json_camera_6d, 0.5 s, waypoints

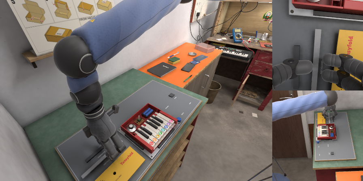R -101 217 504, 11 82 55, 74 30 -61, 15, tips 0 -19 158, 15 18 160, -15 18 160. Camera 524, -4 -80 -60
{"arm": {"position": [-0.101, 0.217, 0.504], "rotation": [0.667, -0.477, 0.571, 0.736, 0.304, -0.605], "gripper": 0.015, "thumb": [0.000, -0.019, 0.158], "index": [0.015, 0.018, 0.160], "middle": [-0.015, 0.018, 0.160]}}

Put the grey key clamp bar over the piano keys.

{"arm": {"position": [-0.099, 0.233, 0.518], "rotation": [0.674, -0.474, 0.567, 0.730, 0.307, -0.610], "gripper": 0.015, "thumb": [0.000, -0.020, 0.158], "index": [0.015, 0.017, 0.160], "middle": [-0.015, 0.018, 0.160]}}
